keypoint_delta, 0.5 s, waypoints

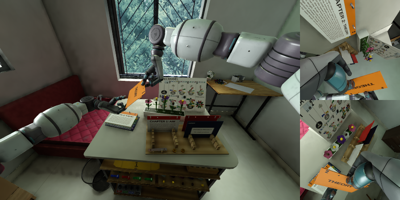R -31 235 551, -72 69 -6, 69 70 -19, 0, tips 23 50 153, 26 66 155, 9 56 79. L -157 345 547, 82 -57 0, -56 -81 20, 7, tips 21 -39 153, 23 -78 155, 9 -54 93. Base. Head 0 32. Camera 572, 0 53 85, 100 0 0

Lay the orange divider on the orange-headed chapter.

R500500500t503514495i502486495m500499501 L517485501505506498498496501t500495500i500504500m500500500 B500500500 E500501
